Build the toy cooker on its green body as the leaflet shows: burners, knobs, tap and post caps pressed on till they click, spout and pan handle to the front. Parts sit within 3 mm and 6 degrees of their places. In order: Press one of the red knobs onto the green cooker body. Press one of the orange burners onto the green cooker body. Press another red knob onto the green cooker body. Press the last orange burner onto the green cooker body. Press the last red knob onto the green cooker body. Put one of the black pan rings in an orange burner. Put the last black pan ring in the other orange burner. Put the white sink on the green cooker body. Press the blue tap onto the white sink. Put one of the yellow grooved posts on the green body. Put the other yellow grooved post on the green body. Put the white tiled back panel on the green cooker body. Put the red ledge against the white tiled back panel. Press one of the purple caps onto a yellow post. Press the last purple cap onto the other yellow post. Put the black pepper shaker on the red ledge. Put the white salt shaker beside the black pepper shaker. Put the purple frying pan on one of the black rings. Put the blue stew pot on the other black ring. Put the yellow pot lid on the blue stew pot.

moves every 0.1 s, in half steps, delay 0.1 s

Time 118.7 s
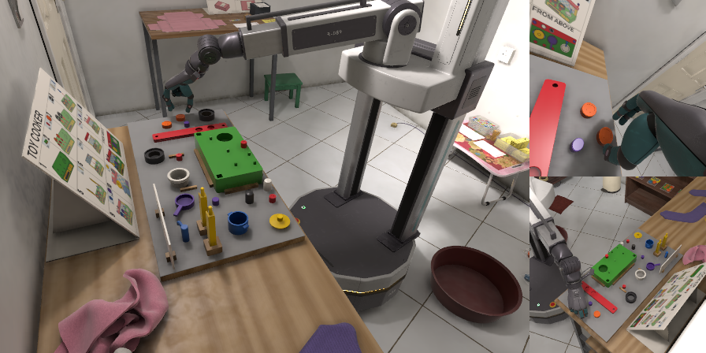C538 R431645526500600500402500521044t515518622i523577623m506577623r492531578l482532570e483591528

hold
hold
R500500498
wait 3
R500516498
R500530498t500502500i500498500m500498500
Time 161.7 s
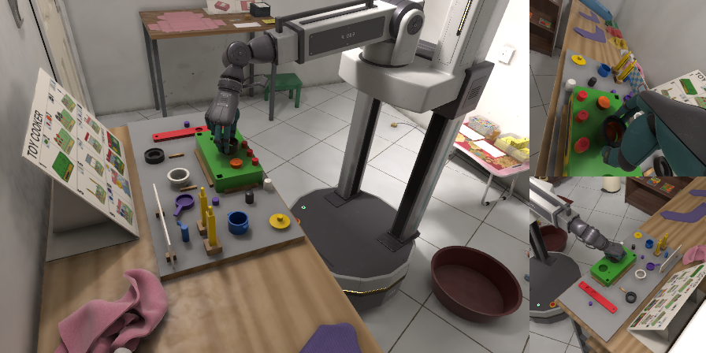C538 R478637461499600497473497404047t515516622i524578623m506577623r492529564l483531556e504585502

R498512500
R498512498
R498510498
R500504500
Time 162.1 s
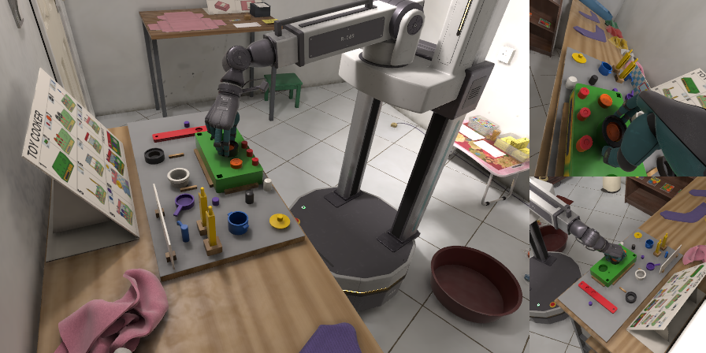C538 R477640461499600497473497404047t515516622i524578623m506577623r492529564l483531556e504587502

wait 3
Rt501508499i500496500m500496499r500500499
Rt500501500i500501500m500501500r500500501
Rt500499500r499500500
Rr500500499
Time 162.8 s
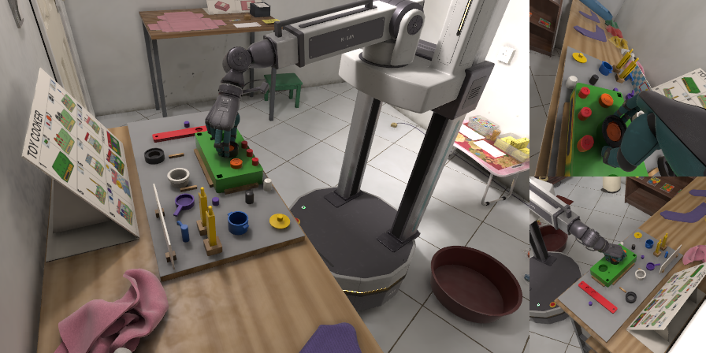C538 R478640461499600497473497404049t515515622i524580623m506578623r492529565l483531557e504587502

Rt500499500i500501500m500501500r500500499
Rt500499500
Rt500495500i500505500m500505500r500500501l500500501
R496488500t500494500i500505500m500507500r500500504l500500502
R492462500t500497500r499502509l499500509
R472448502502500498500l500499508
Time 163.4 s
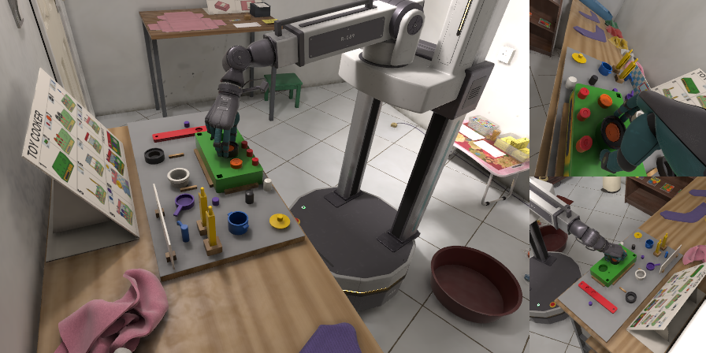C538 R477638461499600497473497404061t515509622i524585623m506585623r492528568l483531558e504587502

R432452507502502498500r499502507l500501509
R398470511502504500500t500498500i500503500m500502500r500501503l500500505
R380494513502504500500r500501503
R376512511502504500500l500501502
